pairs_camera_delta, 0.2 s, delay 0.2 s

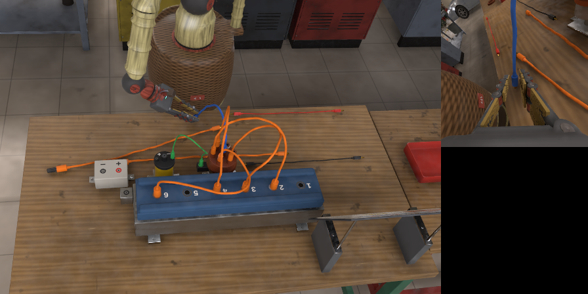R -107 -124 1873, 72 37 59, -21 92 -32, 24. Base. Camera 2262, 11 -61 -78

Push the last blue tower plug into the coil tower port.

position x=+1 y=+0 z=+0 rotation rx=-0.2 ry=+0.4 rz=-0.3 grip=-24 | base forward=+0 left=+0 turn_left=+0.0
